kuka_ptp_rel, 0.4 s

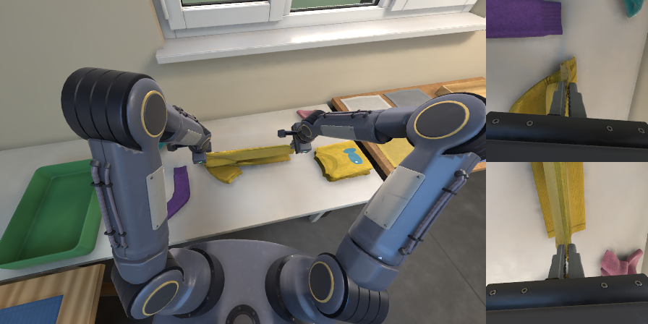R joints 7 38 13 99 -52 30 -60, 568 -186 114, 38 6 -92, 91 16 39, 3. L joints -37 39 -37 112 -33 21 137, 500 204 113, 35 19 -92, 91 16 38, 4. Torso joints 524. Base. Head 3 55. Camera 45 3 727, 57 3 -82, 5 -100 0

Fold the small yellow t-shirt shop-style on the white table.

R: PTP_REL {A1 -3.85, A2 -0.85, A3 -8.61, A4 7.70, A5 -12.05, A6 -12.37, A7 13.39}
R: GRIP(0.0)
L: PTP_REL {A1 -8.34, A2 6.92, A3 -9.73, A4 6.87, A5 -1.66, A6 -13.18, A7 7.93}
L: GRIP(5.7)
